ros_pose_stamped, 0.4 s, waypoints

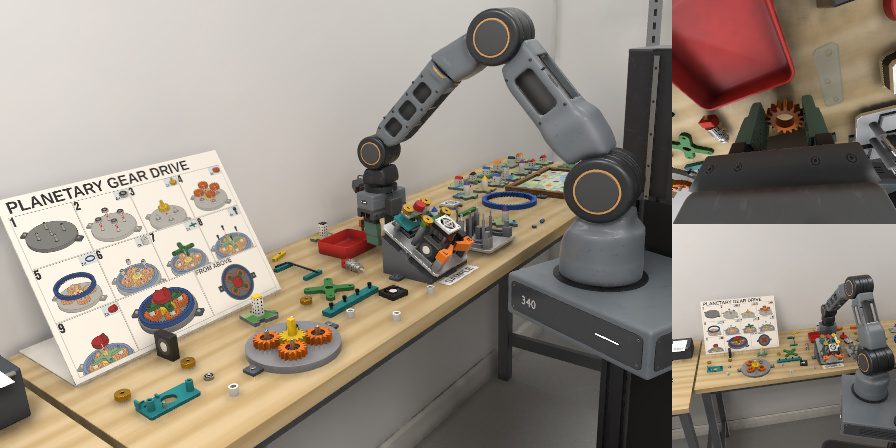R 269 -396 39, 0 0 -100, -98 -18 0, 43. Base. Camera 951 747 482, -43 -86 -29, -88 46 -7
pose: {position: {x: 0.2694, y: -0.3963, z: 0.0390}, orientation: {x: 0.769, y: -0.640, z: 0.001, w: 0.002}}
gripper: {position: 0.0428}
base: {forward: 0.0000, left: 0.0000, turn_left: 0.000}

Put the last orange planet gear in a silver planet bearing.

pose: {position: {x: 0.3154, y: -0.3749, z: 0.0928}, orientation: {x: 0.738, y: -0.675, z: -0.002, w: 0.002}}
gripper: {position: 0.0318}
base: {forward: -0.0001, left: 0.0000, turn_left: 0.000}
